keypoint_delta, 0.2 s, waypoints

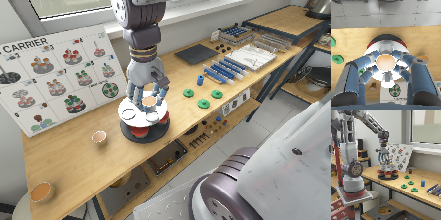R -50 313 316, 0 100 0, -80 0 -61, 25, tips 19 -20 145, 18 21 145, -18 20 145, -18 -20 145. Base. Camera 462, 0 74 67, 100 0 0

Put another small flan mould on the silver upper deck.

R500503500488500491511500509t499504499i500493498m500494498r500507498 B500500500
